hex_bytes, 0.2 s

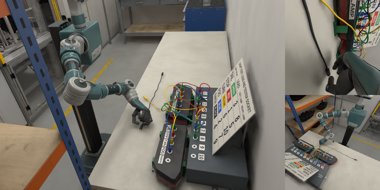R -83 769 868, -21 66 -72, 96 0 -28, 11, tips 18 29 106, 18 65 108, 6 43 74, -10 40 66, -21 39 59. Base. Camera 788, -5 55 83, 100 10 0

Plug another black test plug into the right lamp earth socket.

8657F98787EE800800EB48008008008008008008008017ED800800800800800800800800800
